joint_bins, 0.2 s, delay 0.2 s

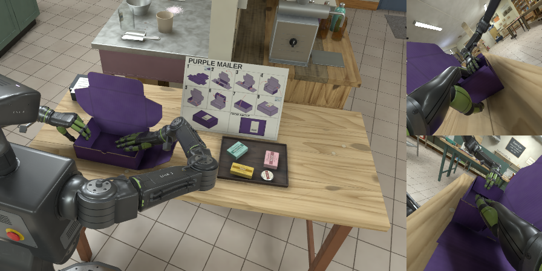R joints 71 41 -89 75 135 -64 -76, 464 -117 6, -20 25 -95, -4 96 26, 28, tips 53 104 74, 27 141 100, 4 153 102, -18 145 97, -40 123 85. L joints 44 51 -57 88 135 -56 -85, 456 129 40, 4 -57 -82, -5 82 -58, 53, tips 15 -14 125, 24 -82 125, 7 -82 125, -10 -39 70, -21 -39 59. Torso joints 365. Base. Camera -376 -567 1051, 70 17 -70, 28 -96 5

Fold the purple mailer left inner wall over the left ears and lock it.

128 128 128 128 128 128 128 72 126 129 128 128 128 128 128 128 128 128 128 128 128 128 128 133 130 125 134 122 131 138 95 128 115 126 127 134 128 127 133 127 128 128 125 128 128 126 128 128 128 128
